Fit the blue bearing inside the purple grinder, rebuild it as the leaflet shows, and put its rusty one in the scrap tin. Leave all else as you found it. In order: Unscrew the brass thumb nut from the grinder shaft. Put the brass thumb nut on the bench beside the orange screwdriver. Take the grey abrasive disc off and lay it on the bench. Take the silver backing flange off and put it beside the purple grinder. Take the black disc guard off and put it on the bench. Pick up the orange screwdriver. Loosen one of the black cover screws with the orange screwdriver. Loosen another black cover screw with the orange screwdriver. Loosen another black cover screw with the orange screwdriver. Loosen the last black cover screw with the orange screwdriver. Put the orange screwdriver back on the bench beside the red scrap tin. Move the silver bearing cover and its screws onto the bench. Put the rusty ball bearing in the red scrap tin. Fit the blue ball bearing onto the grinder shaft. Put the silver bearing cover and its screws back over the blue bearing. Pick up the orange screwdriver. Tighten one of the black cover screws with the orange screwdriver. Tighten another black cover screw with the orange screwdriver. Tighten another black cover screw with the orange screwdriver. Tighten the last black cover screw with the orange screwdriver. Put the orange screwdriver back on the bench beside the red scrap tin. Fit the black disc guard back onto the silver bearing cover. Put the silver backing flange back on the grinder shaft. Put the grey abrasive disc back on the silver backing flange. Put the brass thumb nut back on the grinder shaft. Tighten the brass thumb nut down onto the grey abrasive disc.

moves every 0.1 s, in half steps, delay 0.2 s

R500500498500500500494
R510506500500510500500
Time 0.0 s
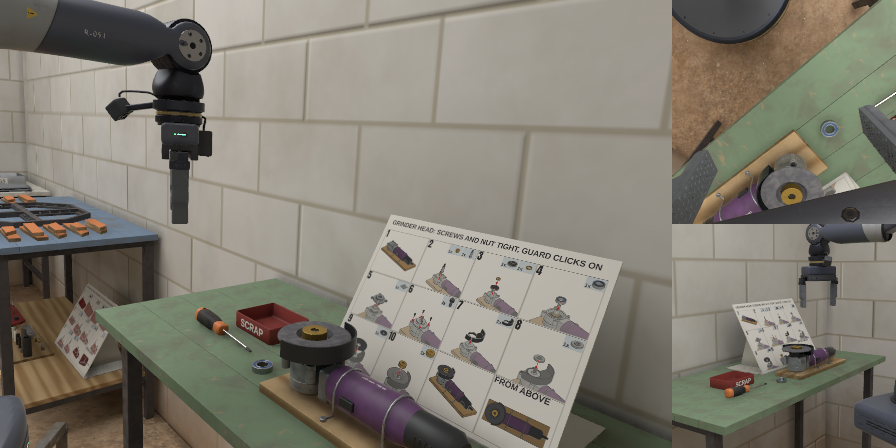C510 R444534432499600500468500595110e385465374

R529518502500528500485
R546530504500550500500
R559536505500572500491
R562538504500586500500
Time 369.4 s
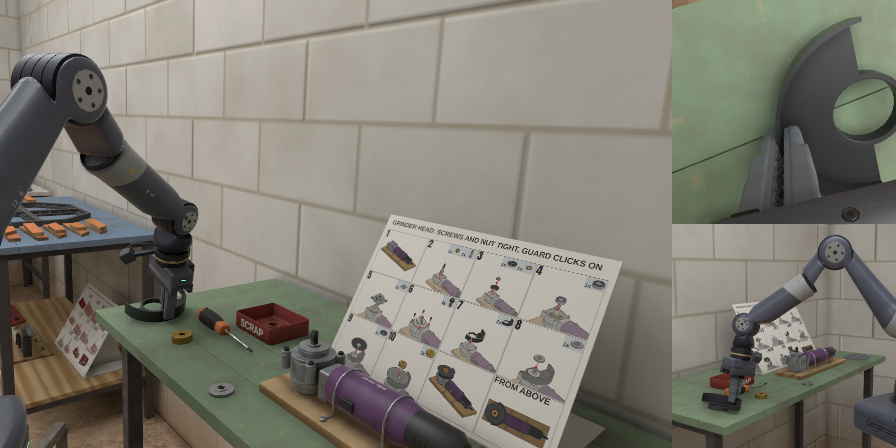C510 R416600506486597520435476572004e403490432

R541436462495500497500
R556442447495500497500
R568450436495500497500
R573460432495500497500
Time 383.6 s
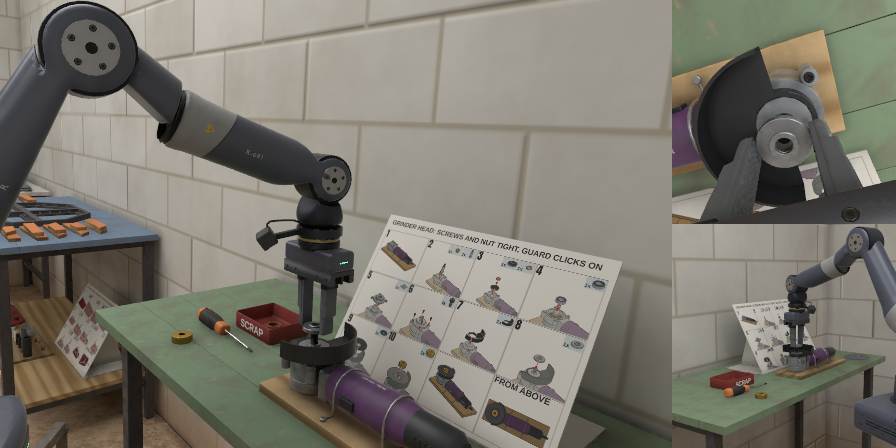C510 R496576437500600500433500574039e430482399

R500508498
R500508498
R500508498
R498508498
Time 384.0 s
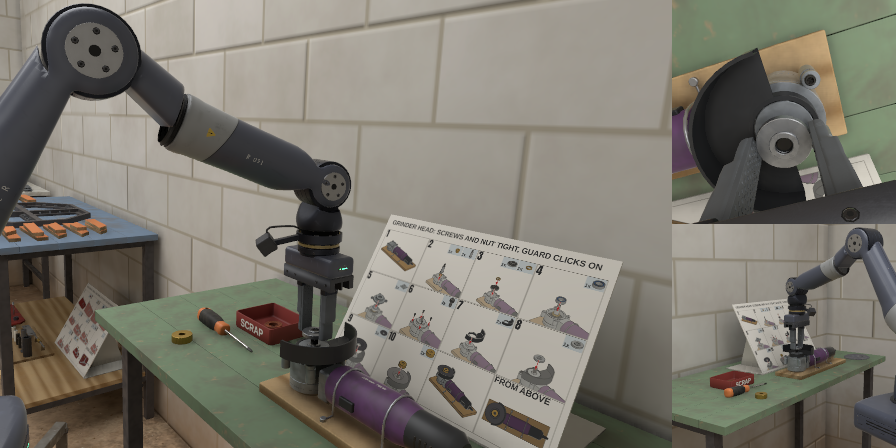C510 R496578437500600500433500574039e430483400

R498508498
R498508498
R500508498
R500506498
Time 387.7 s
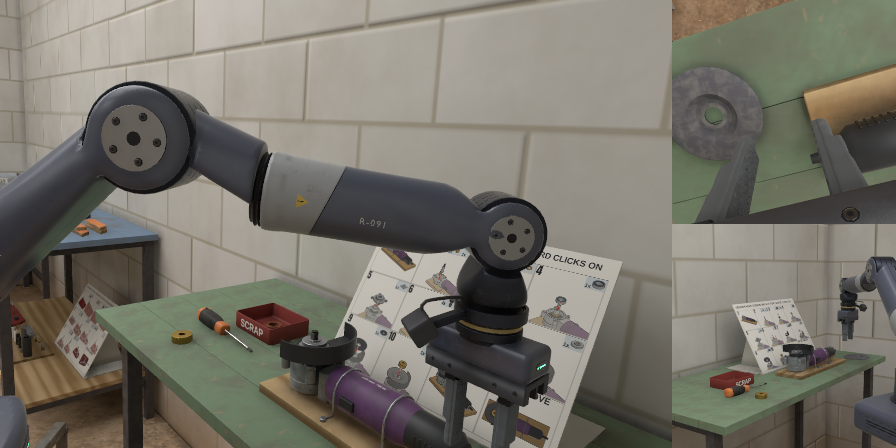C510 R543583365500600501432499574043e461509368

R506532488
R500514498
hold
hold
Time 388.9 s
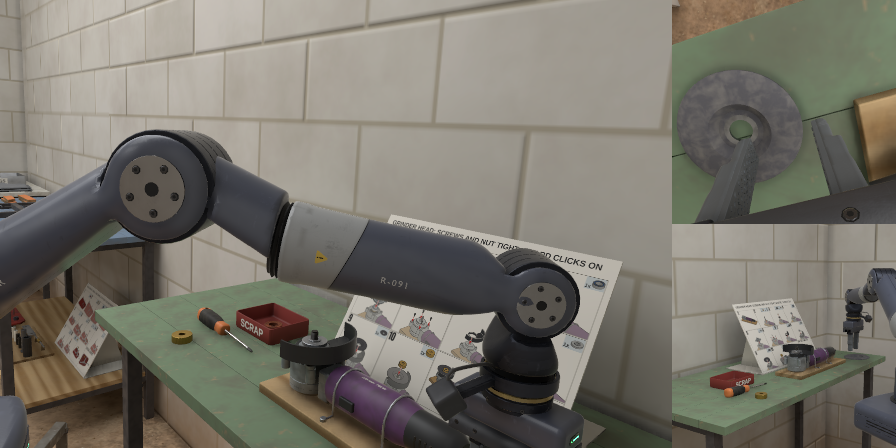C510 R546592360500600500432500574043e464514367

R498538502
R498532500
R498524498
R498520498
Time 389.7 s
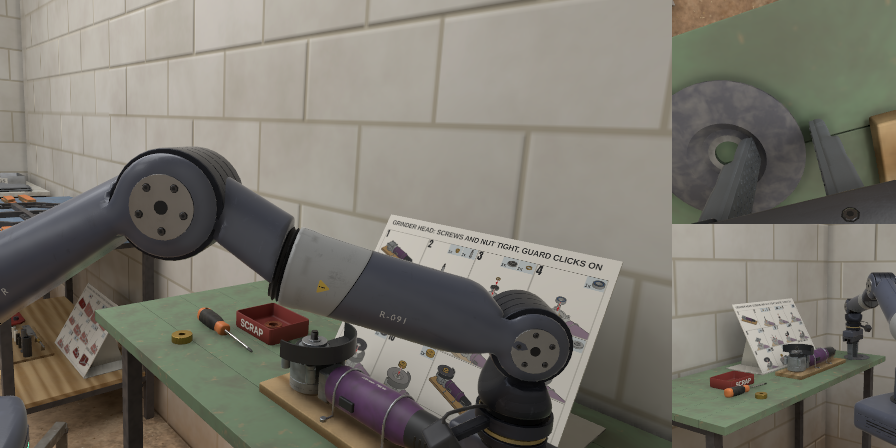C510 R546602360500600500432500574040e466518367

hold
hold
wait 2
R498478500
R495454503
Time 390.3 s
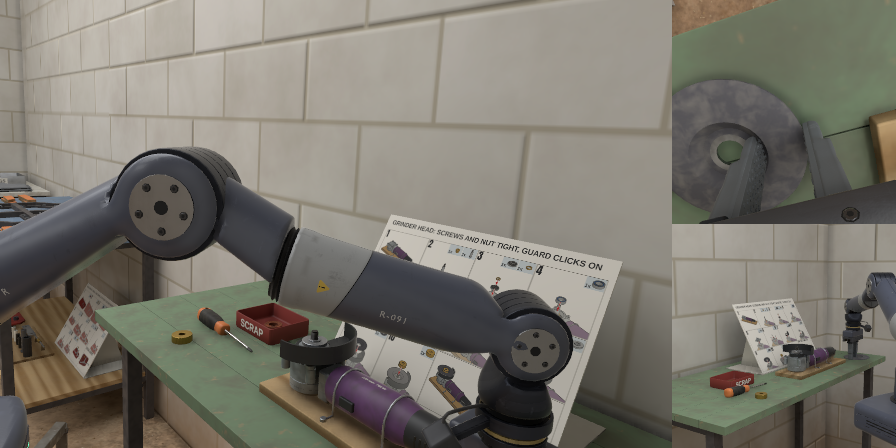C510 R546602360500600500432500574030e466518367

R490426512
R484412522
R475406536
R464412551
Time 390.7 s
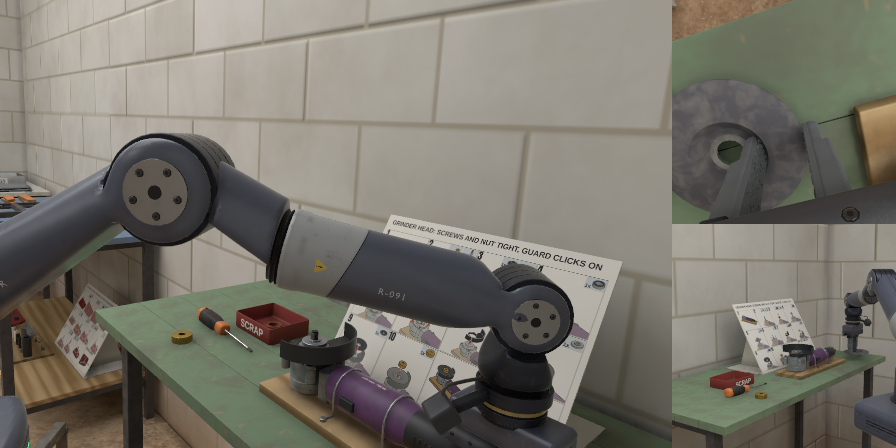C510 R545591362500600500432500574030e462510368

R457420563
R450428571
R447440575
R444450580
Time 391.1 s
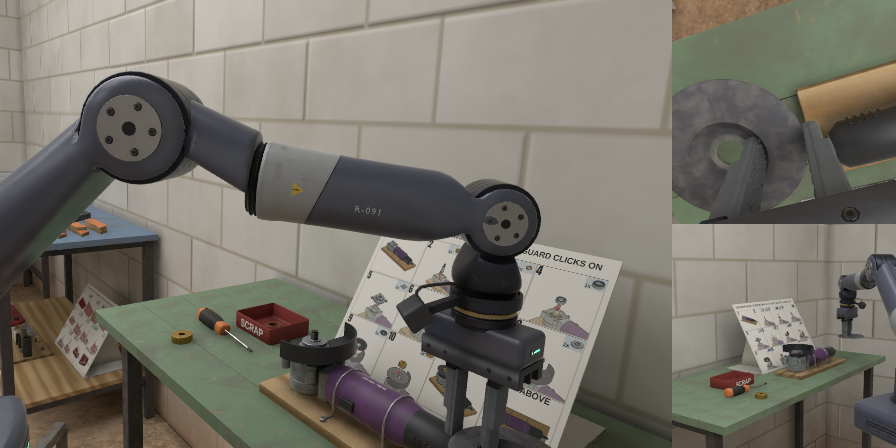C510 R535571376500600500432500574030e453497375

R443458583
R439460585
R440468587
R438474588
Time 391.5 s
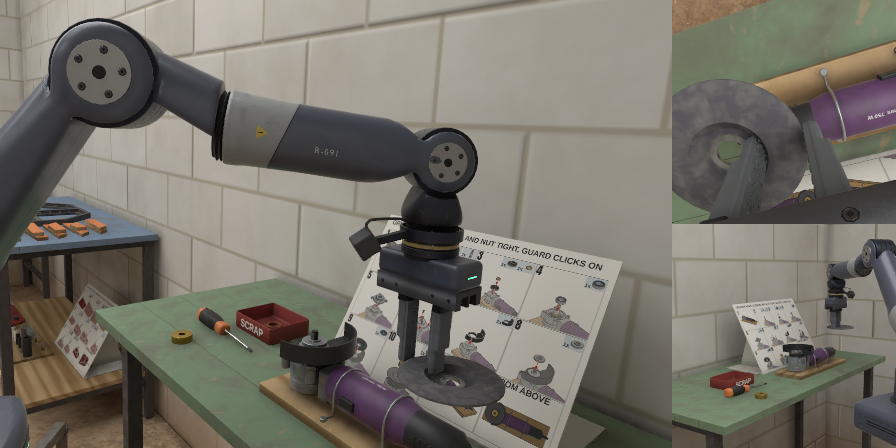C510 R525563392500600500432500574030e442487382

R438480588
R438484590
R438492590
R436500590
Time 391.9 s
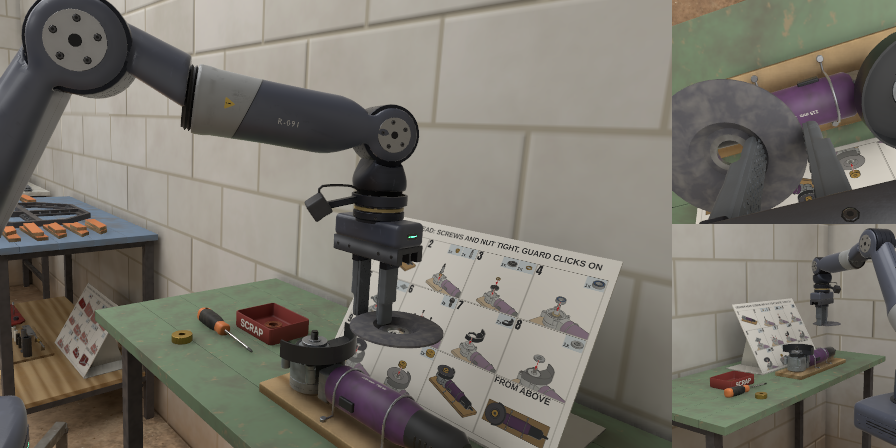C510 R512558411500600500432500574030e432481389

R436508590
R440518587
R443532583
R450546571502500500500
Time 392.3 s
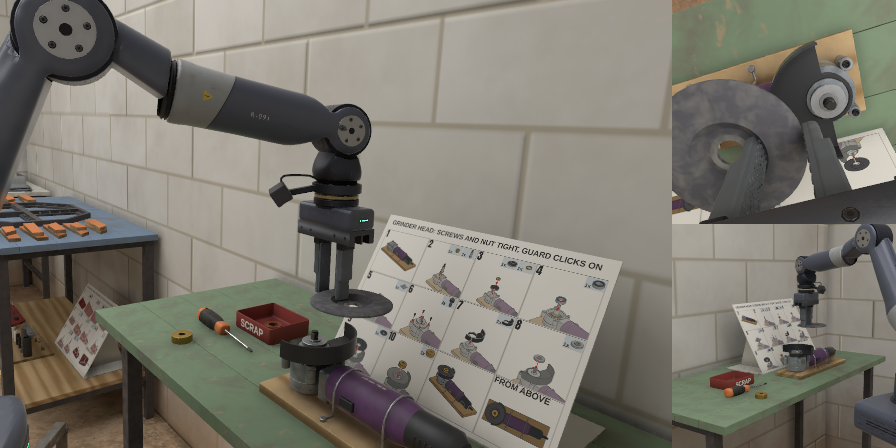C510 R498559431500600500432500574030e425479396

R467554546
R481558525
R492548508
R498534500
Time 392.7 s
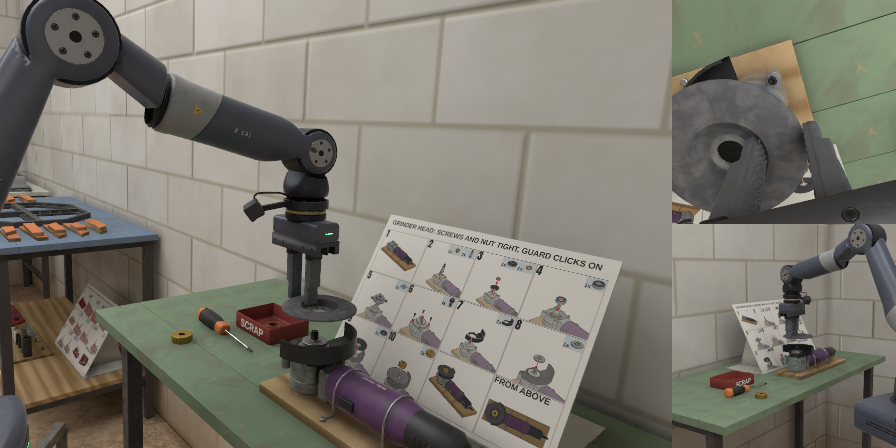C510 R489570444500600500432500574030e425480401

R500518498
hold
hold
hold
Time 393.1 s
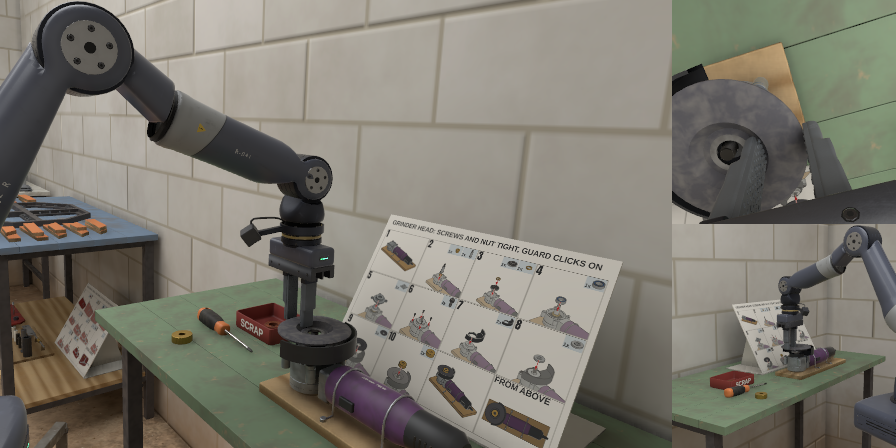C510 R489577445500600500432500574030e426481402

hold
hold
R499498496
hold
R499498496
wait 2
R500500498
R500502498
R500506498
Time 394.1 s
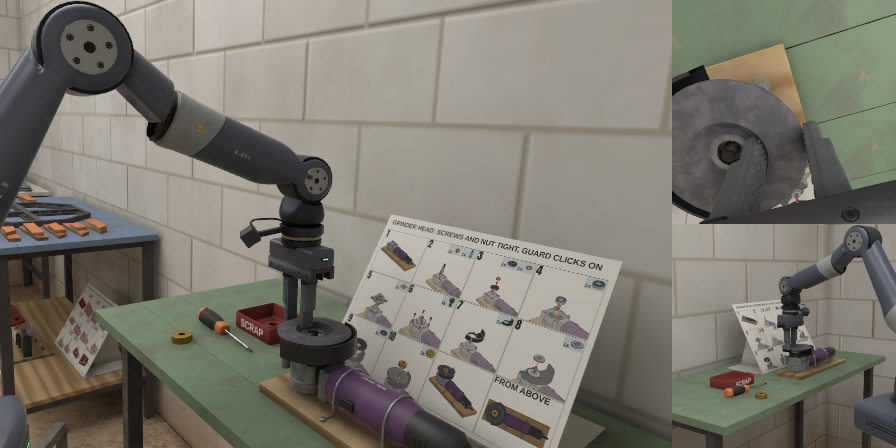C510 R489577445500600500432500574030e427481402

R500506498
R500504498
hold
hold
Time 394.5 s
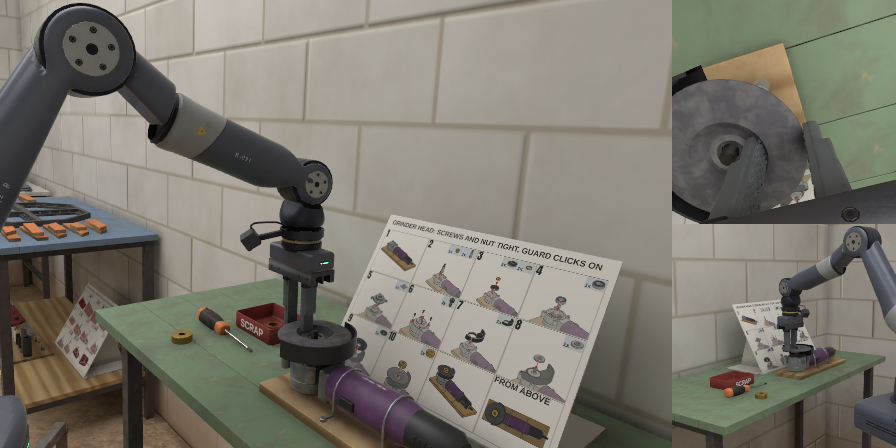C510 R489578445500600500432500574030e427482403

hold
R499498496500500500510
R499498496500500500507
hold
hold
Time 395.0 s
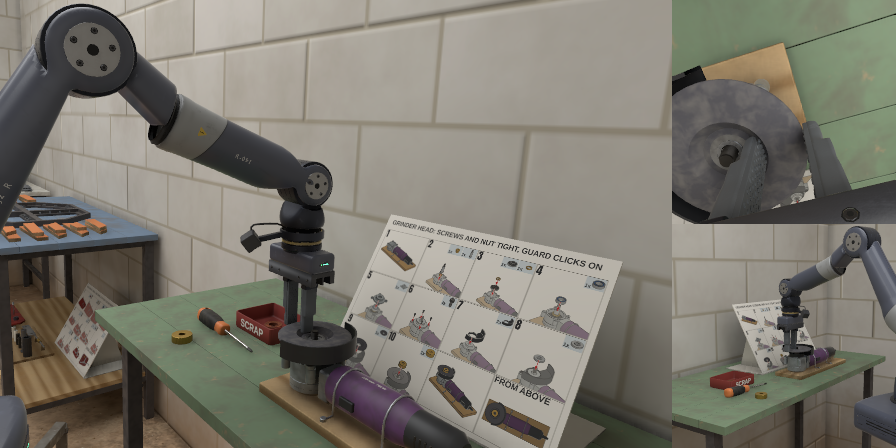C510 R489578445500600500432500574037e427482402

R498488500500498500500
R496470501500494500500
R480466511500474498507
R449478530500444498500
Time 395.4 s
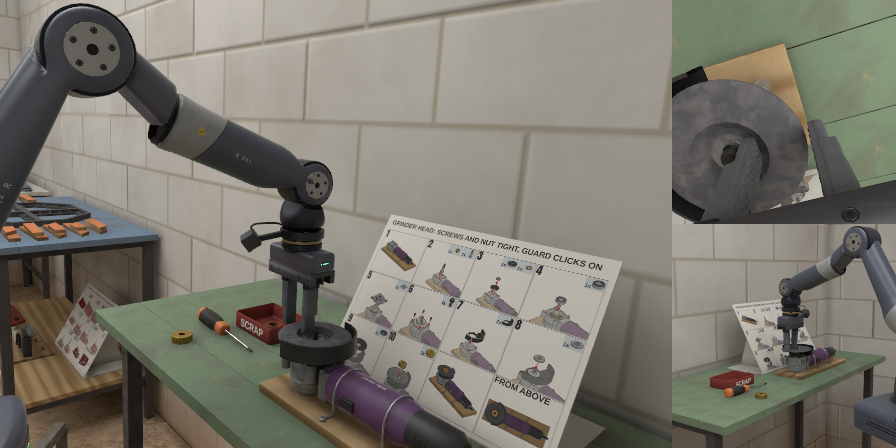C510 R489577445500600500432500573037e426481402

R426498545500426500507
R416510554500426500500
R412520557500430500503
R410524555500434500500
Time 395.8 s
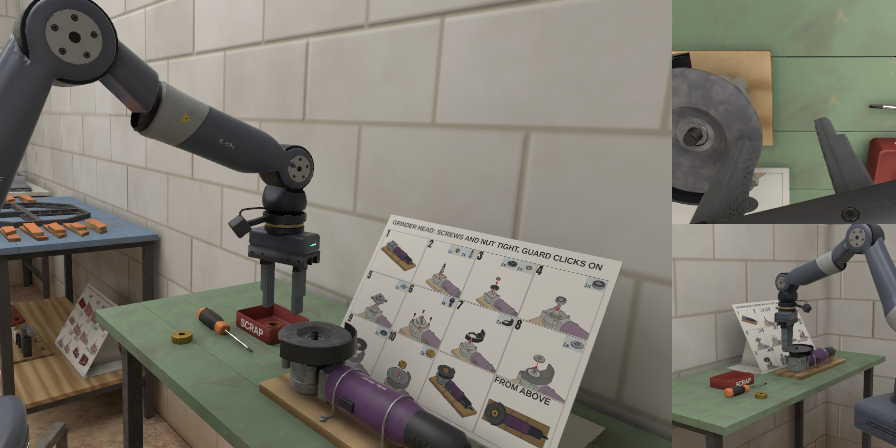C510 R477574452500600500407500538048e418478404

R412526555500438500503
R414528554500442500500
R412532555500444502500
R414532554500448502500
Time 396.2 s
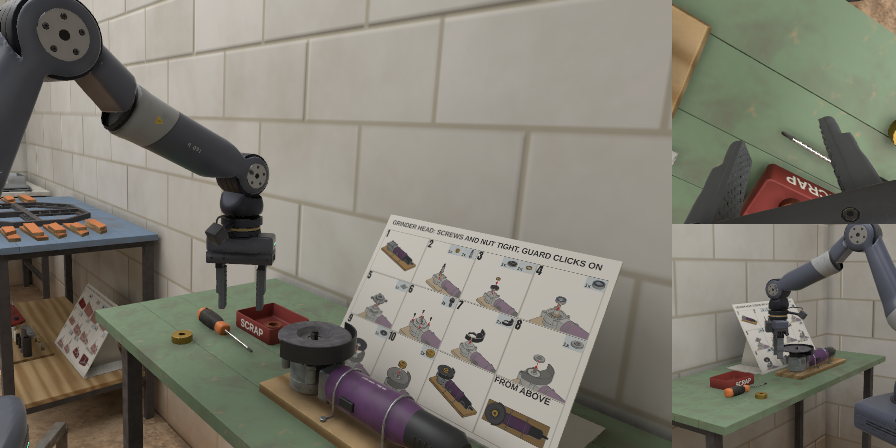C510 R458579465501600500401501489054e412478410

R417532551500452500500
R423530548500456500500
R437526539500466502503
R457520526500478502500
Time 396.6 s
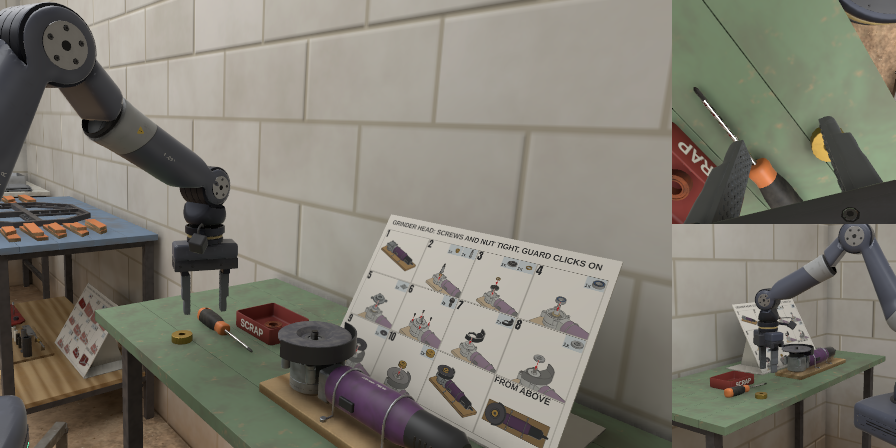C510 R438588478501600499414500449054e406480418

R474512514502488500500
hold
hold
R500498498
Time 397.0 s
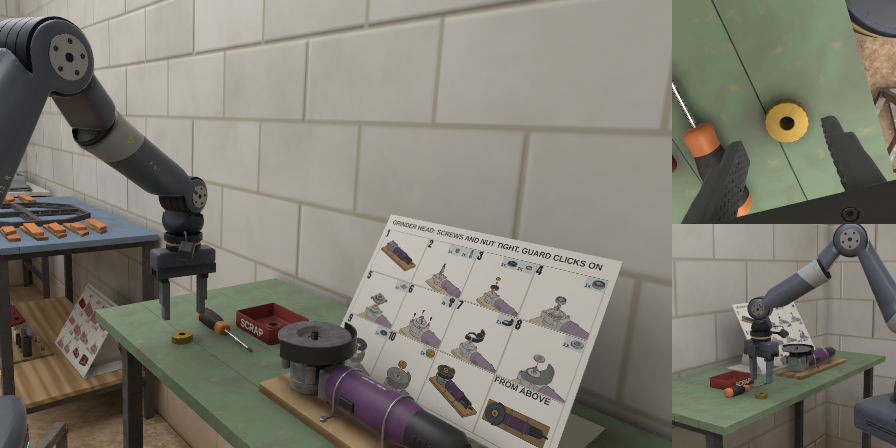C510 R431591482501600500421501439057e404482421

hold
hold
hold
R500516498500500500496
R500534498500500500495
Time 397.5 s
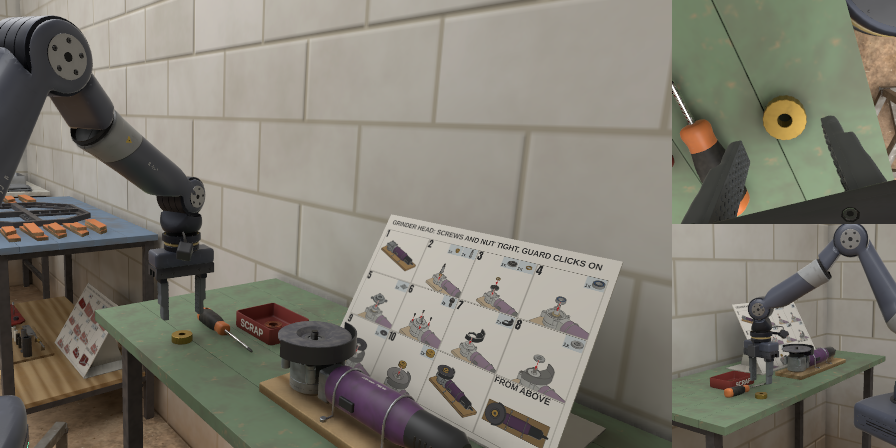C510 R431591482501600500420501439057e404481421

R500540498
R499536496
R500528498
R500522498
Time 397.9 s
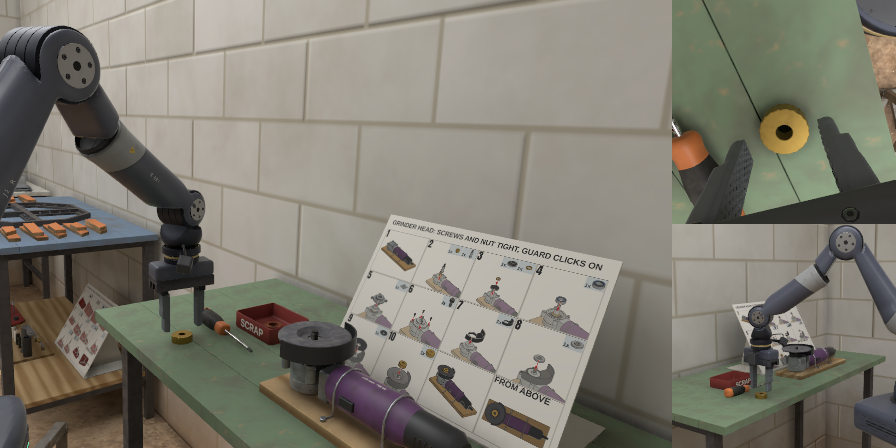C510 R431599482500600500420500439052e406484424

R500512498
hold
R500498498
R500498498500500500460
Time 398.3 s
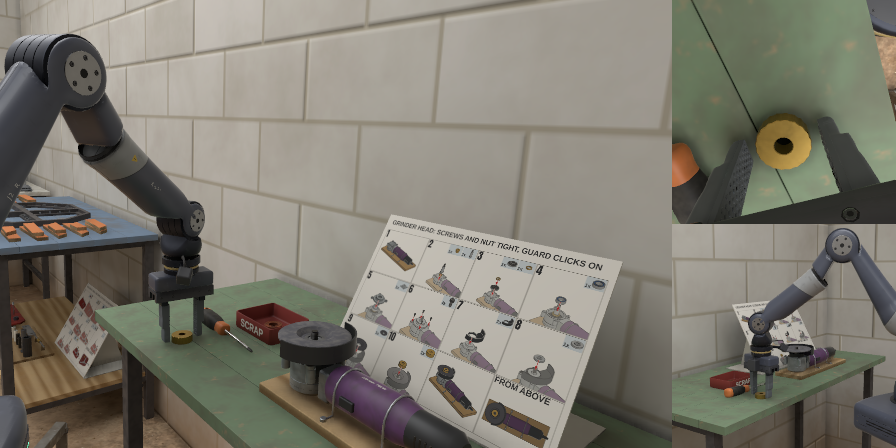C510 R431602482500600500420500440052e406486426

R500498498500500500460
R500498498500500500460
R500498498500500500460
hold
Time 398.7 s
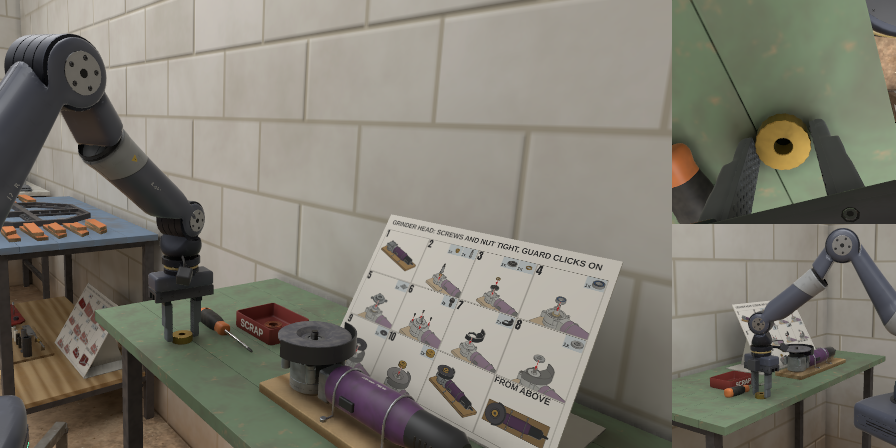C510 R431602482500600500420500440038e406486426

hold
R502480498500498500500
R503458497500494500500
R514436489500486500500
R526426480500476500500
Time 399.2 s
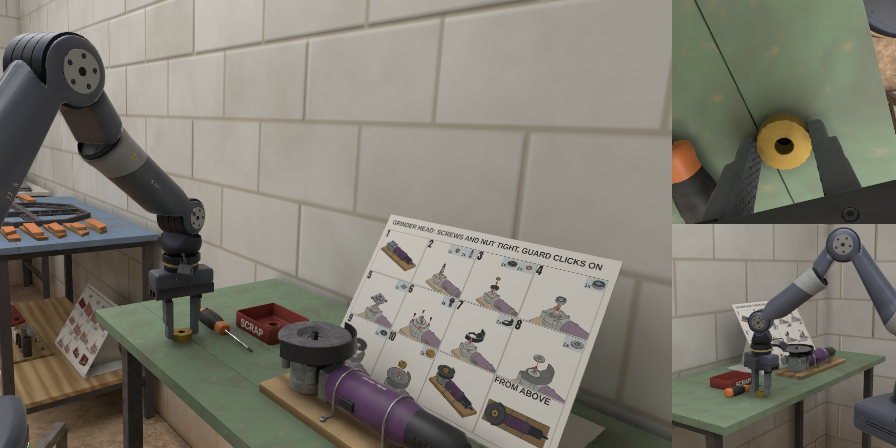C510 R432596482500600500422500437038e406484424

R544426468500468500500
R558434456500464500500
R571444449500462500500
R574454446498462500500
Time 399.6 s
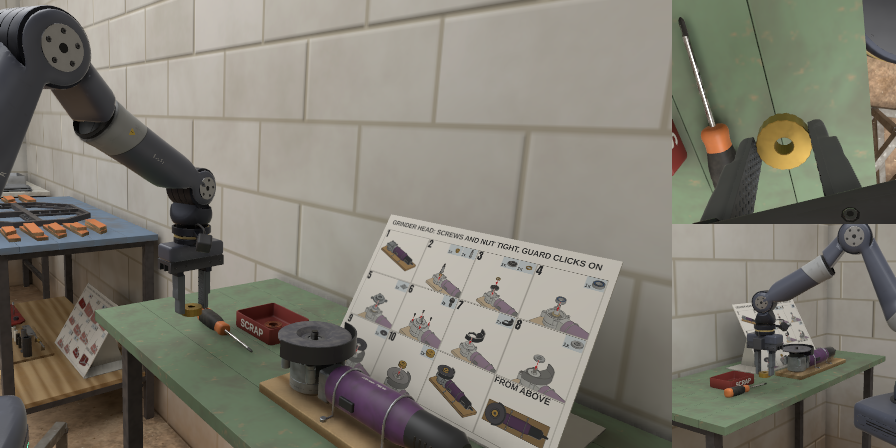C510 R440583476500600500437500422038e406478414

R578464444498462498500
R581470443500462498500
R581476443500462500500
R581480441500462500500
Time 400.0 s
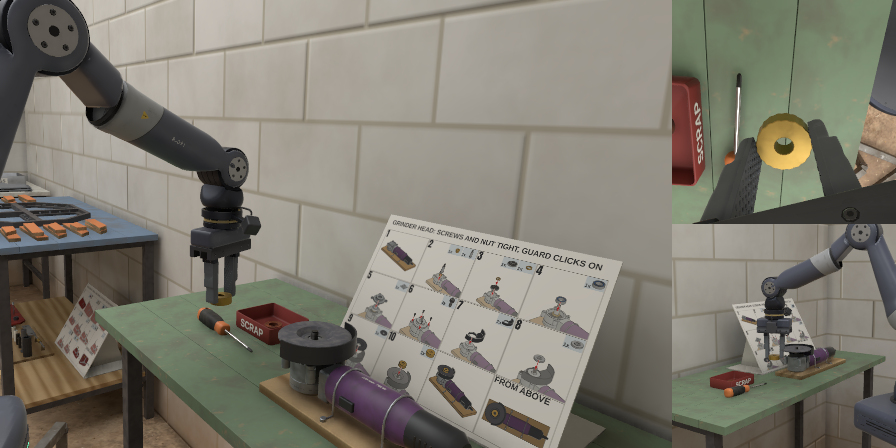C510 R457575464500600500462500407038e411476407

R583484438500462498500
R584488438498462498500
R583492440498462498500
R581496441500460498500
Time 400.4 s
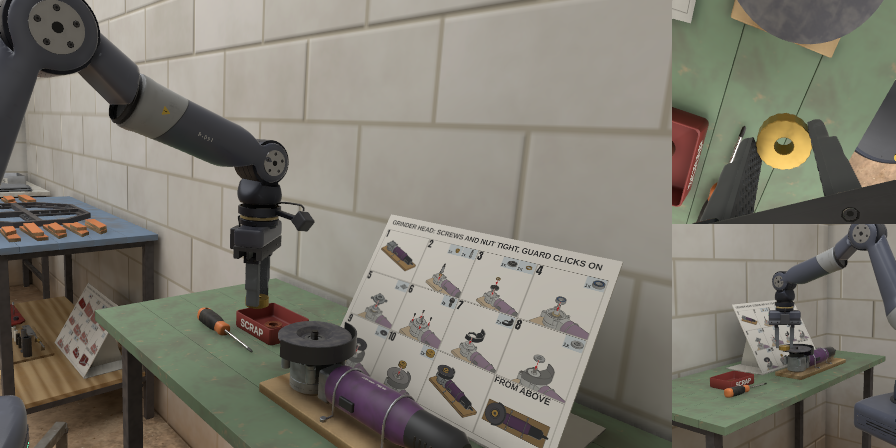C510 R477571450500600500494500400038e418477402

R576500444500462500500
R565504451500466500500
R549506462500474498500
R532504477500482498500
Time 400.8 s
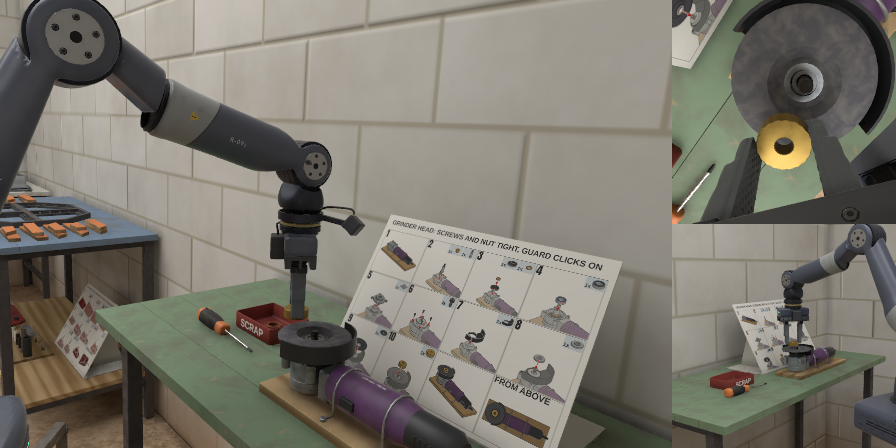C510 R493572439499600500521500402038e426480399

R514502489500490500500
hold
R500498498
hold
